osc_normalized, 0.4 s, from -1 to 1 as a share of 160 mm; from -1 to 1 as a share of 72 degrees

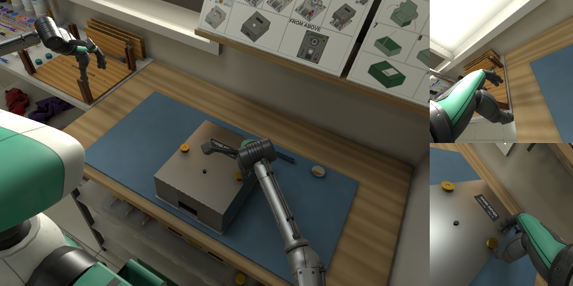R 529 -216 132, 0 0 -100, 94 35 0, 43, tips 12 19 124, 24 76 125, 6 77 125, -10 40 66, -22 39 60. L 583 376 170, 0 -1 -100, -97 -26 0, 79, tips 15 0 124, 24 -94 125, 7 -94 126, -10 -40 66, -22 -39 60. Base. Camera 40 -391 811, 58 32 -75, 52 -85 4

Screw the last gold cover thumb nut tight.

[-0.065, 0.037, 0.008, 0.000, 0.000, 0.000, 0.06, 0.014, 0.003, 0.002, 0.000, 0.000, 0.000, 0.000, 0.000, 0.000, 0.000, 0.000, 0.000, 0.000, 0.000, 0.000, 0.000, 0.000, 0.000, 0.000, 0.000, 0.000, -0.64, 0.000, 0.000, 0.000, 0.000, 0.000, 0.000, 0.000, 0.000, 0.000, 0.000, 0.000, 0.000, 0.000, 0.000, 0.000, 0.000, 0.000, 0.000]
